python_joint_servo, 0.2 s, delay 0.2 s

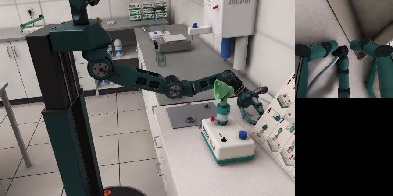R joints -16 58 41 -34 -60 131, 756 7 24, 33 -83 -45, -72 -53 45, 25, tips 0 -21 152, 18 10 152, -18 11 153. Torso joints 579. Base. Camera 418 -1030 682, -13 88 -46, 99 11 -7
arm.servo_j([-0.283, 1.018, 0.712, -0.585, -1.055, 2.289])
arm.gripper.move(0.025)
arm.move_thumb(0.000, -0.021, 0.152)
arm.move_index(0.018, 0.010, 0.152)
arm.move_middle(-0.018, 0.011, 0.153)
torso.move(0.579)
base.move(0.000, 0.000, 0.000)

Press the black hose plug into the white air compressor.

arm.servo_j([-0.283, 1.018, 0.710, -0.586, -1.054, 2.289])
arm.gripper.move(0.013)
arm.move_thumb(0.000, -0.016, 0.152)
arm.move_index(0.012, 0.007, 0.152)
arm.move_middle(-0.014, 0.008, 0.153)
